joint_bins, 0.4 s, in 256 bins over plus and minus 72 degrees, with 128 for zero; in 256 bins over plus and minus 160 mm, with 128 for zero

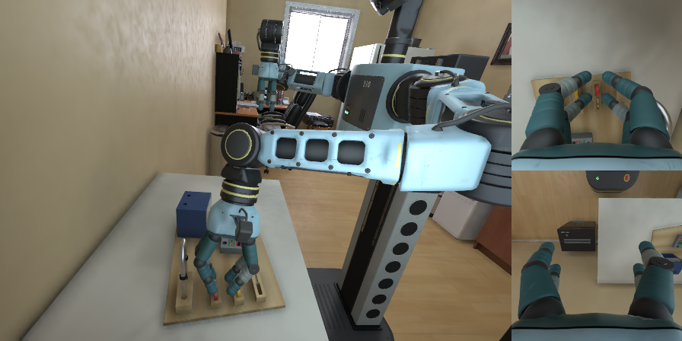R joints 88 39 -62 114 100 -115 -13, 390 -129 287, 0 0 -100, 0 100 0, 112, tips 19 -66 131, 19 66 131, -19 66 131, -19 -66 131. L joints 72 71 -83 100 -118 84 39, 489 432 74, 13 32 -94, 98 9 17, 14, tips 19 15 131, 19 -15 131, -19 -15 131, -19 15 131. Torso joints 679. Base. Camera 479 715 394, -9 -92 -39, -99 6 9

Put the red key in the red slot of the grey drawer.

128 128 128 128 128 128 128 255 128 128 128 128 128 128 128 128 128 128 128 128 128 127 128 128 128 129 130 31 128 128 128 128 128 128 128 128 128 128 128 128 128 128 128 128
